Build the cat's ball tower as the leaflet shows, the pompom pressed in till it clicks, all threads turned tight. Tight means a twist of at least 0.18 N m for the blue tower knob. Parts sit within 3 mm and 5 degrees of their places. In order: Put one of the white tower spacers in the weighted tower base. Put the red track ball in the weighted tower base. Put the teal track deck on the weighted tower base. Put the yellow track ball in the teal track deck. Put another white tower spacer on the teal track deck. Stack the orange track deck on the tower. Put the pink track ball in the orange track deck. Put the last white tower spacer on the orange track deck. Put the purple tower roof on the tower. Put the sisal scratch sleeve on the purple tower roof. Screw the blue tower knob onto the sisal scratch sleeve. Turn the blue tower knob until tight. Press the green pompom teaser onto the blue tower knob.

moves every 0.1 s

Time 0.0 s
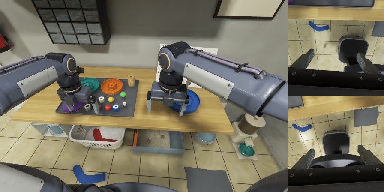C545 R520598324500600500599500486110e563531260 L434610335500600500599500486110e423533260 E508545

R501499499 L501499499
B503502505
B510508517
R499500500 L499500500 B519516532
B529524547
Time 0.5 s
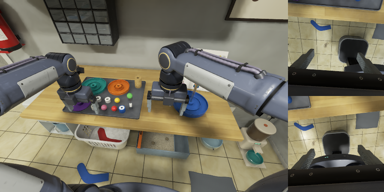C545 R519598324500600500599500486110e564531258 L433610336500600500599500486110e424534260 E508545

B535529557
B538533565
B539534566
B539534566
B535530560
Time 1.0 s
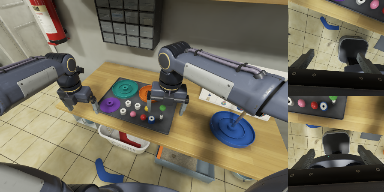C545 R520598324500600500599500486110e565531255 L434610335500600500599500486110e425533259 E508545

B529525550
B522518536
B512510520
hold
hold
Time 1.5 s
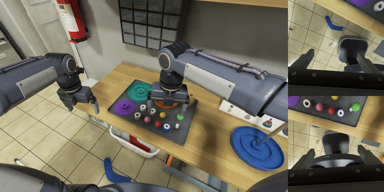C545 R520598324500600500599500486110e564531259 L434610335500600500599500486110e424533259 E508545

hold
hold
hold
hold
hold
E499500
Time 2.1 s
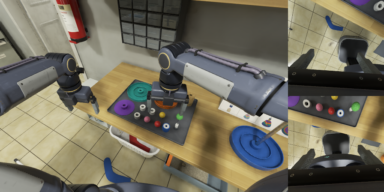C545 R519598324500600500599500486110e563531260 L434610335500600500599500486110e423533260 E508545

E489500
E473500
E465500
E472500
hold
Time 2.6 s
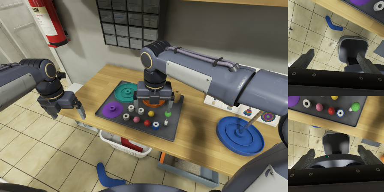C545 R507598326500600500600500499110e558531268 L420610326500600500600500499110e420533250 E500545

hold
hold
hold
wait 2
R499505505503501500460 L497499494500499500500
R496512513506501500460 L492499488500497500500
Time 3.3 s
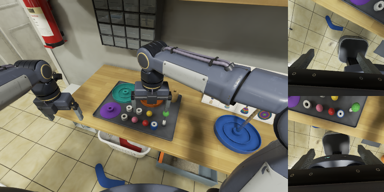C545 R505599327500600501600500499110e557531268 L418610324500600500600500501110e419533248 E500545

R492521521510502499460 L486500480500495500500
R490528529514503499460 L482500475500494500500
R489532533516503499462 L484499479500495500500
R489533535517503499500 L490499486500497500500
R489533536517503499500 L495500492
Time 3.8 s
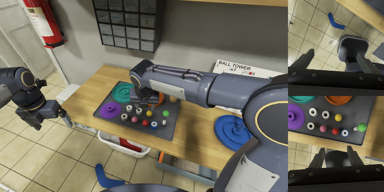C545 R500614344503597526600498494054e549533275 L411610315500600500600500509110e421533239 E500545

R489532535517504499500
R489532535517504499500
R488532534517503499500
R488532535518503499500
R489532534517503500500
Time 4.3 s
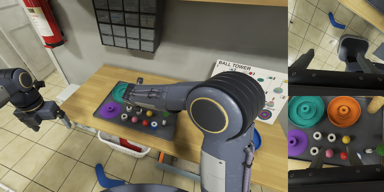C545 R494633363509584554599498487054e529538282 L410610314500600500600500510110e421533238 E500545

R492534530514502500500
R495534524510502500500 L501499499
R498527515506501500500
R500519508
R502509503
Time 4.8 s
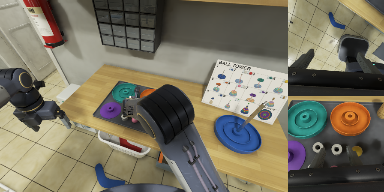C545 R491649375511575566599500484054e509550286 L410610314500600500600500510110e421533238 E500545

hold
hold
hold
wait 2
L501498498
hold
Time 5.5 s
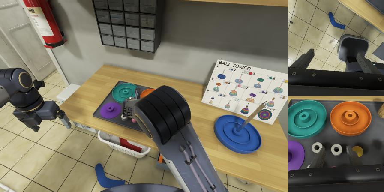C545 R491650375511575566599500484054e508550286 L410610314500600500600500510110e421533238 E500545

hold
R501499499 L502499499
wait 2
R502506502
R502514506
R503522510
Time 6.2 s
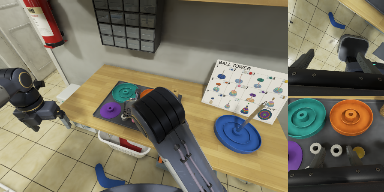C545 R491654377511575566599500484054e506552288 L410610314500600500600500510110e421533238 E500545

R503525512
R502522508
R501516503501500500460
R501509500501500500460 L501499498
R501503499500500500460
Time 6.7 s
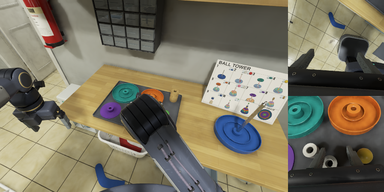C545 R492663380511574566599500484054e499561291 L410610314500600500600500510110e421533238 E500545

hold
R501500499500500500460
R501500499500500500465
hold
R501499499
